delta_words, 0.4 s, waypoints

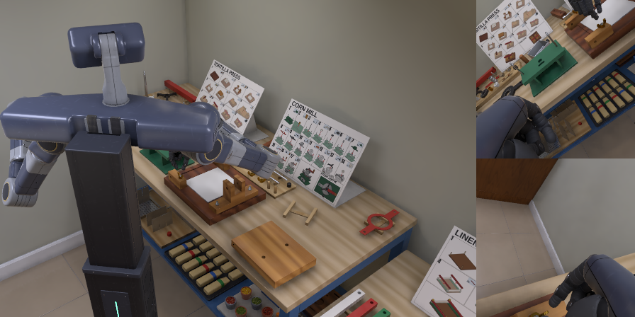R -214 1047 1553, 0 100 0, -98 0 18, 5, tips 18 33 124, 15 62 125, 6 44 74, -10 40 66, -22 39 60. L -634 966 1528, 0 100 0, -79 0 -62, 9, tips 18 -30 107, 18 -64 108, 7 -44 74, -10 -40 66, -21 -39 60. Base. Camera 1172, 1 54 84, 100 -1 0

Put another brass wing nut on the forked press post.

R right 17 away 6 cw 5 open 9t497493500i500505500m500500500r500499500l500500500 L up 1 near 1 open 1t500500501i500500500m500500500r500500500l500499499 B500500500
